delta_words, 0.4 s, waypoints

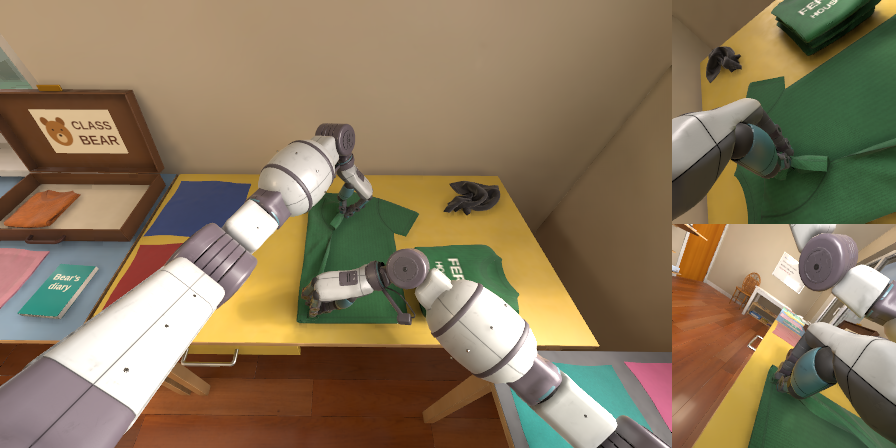R -46 651 307, -42 91 0, -91 -42 0, 0, tips 20 49 154, 30 64 155, 6 62 153. L 34 647 639, -33 94 0, -94 -33 0, 0, tips 20 -49 153, 31 -62 155, 6 -62 154. Base. Head 0 48. Camera 1423, 0 74 67, 100 0 0

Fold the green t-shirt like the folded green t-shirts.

R right 6 up 3 cw 1 open 36t502480499i500522498m500524501 L right 5 up 4 near 1 open 35t502519501i499477500m500476501 B500500500 E501500
